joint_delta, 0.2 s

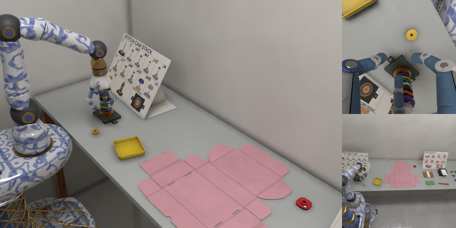R joints 9 -5 -6 124 -1 61 -124, 355 -87 906, 0 -1 -100, -32 95 -1, 51, tips 0 -34 147, 29 17 147, -29 16 147. Torso joints 384. Base. Camera -276 -1291 1719, 54 64 -54, 77 -63 2

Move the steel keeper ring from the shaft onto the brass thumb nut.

R482527527415511563625500t500500500i500500500m500500500
